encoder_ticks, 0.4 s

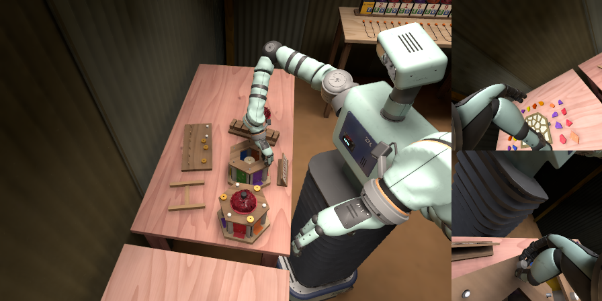R joints 72 81 -102 123 128 -40 -64, 287 -219 1018, 1 -1 -100, -23 97 -1, 12, tips 12 27 104, 20 51 105, 5 51 105. L joints 119 86 -68 86 141 -123 72, 421 343 1529, 0 0 -100, -100 0 0, 81, tips 13 10 103, 18 -89 104, 3 -90 105. Torso joints 409. Base. Camera 613 498 1987, -13 -64 -76, -97 24 -3
2864,2965,882,3450,3508,1587,1321,12,12,27,104,20,51,105,5,51,105,3404,3023,1278,3025,3651,653,2864,81,13,10,103,18,-89,104,3,-90,105,409,0,0,2048

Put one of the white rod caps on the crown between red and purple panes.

2868,2968,883,3454,3510,1583,1325,27,12,21,104,20,62,105,5,60,105,3404,3024,1278,3024,3652,653,2864,81,13,10,103,18,-89,104,3,-90,105,409,0,0,2048
